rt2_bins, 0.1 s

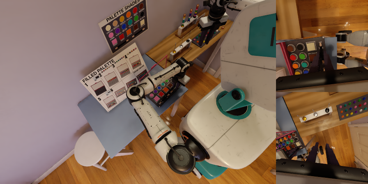R 400 -340 231, 0 0 -100, -41 -91 0, 30. L 349 -91 26, 0 0 -100, -99 -11 0, 14. Base. Camera 115 289 857, 41 -16 -90, -60 -79 -13

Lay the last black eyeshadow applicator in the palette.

0 128 128 128 128 128 128 196 128 128 128 128 128 128 207 128 128 128
